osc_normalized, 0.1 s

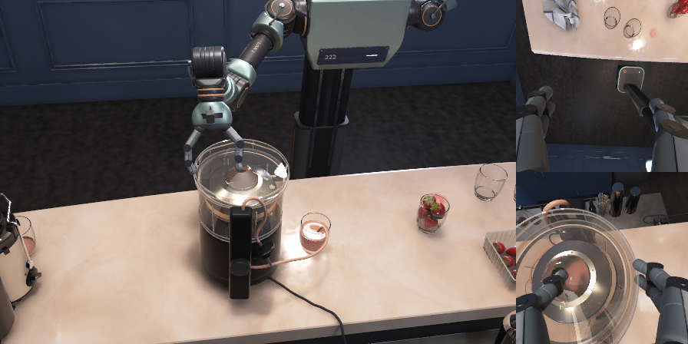R 669 -491 316, 54 -1 -84, -5 -100 -3, 89, tips 0 -55 146, 12 49 147, -12 52 147. L 324 497 517, 0 0 -100, 0 -100 0, 126, tips 0 75 145, 12 -74 147, -12 -74 147. Camera 1631 -563 1119, -75 14 -65, 15 99 4

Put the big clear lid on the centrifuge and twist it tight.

[-0.005, 0.003, 0.000, 0.003, 0.005, -0.022, -0.17, 0.000, 0.000, 0.000, 0.000, 0.000, 0.000, 0.000, 0.000, 0.000, 0.000, 0.000, 0.000, 0.000, 0.000, 0.000, -1.00, 0.000, 0.000, 0.000, 0.000, 0.000, 0.000, 0.000, 0.000, 0.000]
